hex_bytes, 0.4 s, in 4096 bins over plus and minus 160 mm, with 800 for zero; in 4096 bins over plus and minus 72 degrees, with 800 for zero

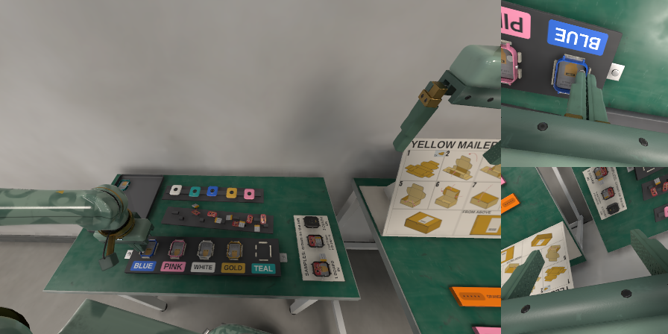R 282 185 206, 0 100 0, -98 0 22, 110. L -308 551 202, -3 100 -2, -100 -3 1, 0. Base. Camera 584, 0 74 68, 100 0 0

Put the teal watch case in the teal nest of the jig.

8008008008008008000008047FE7DD800800800E2F800800800
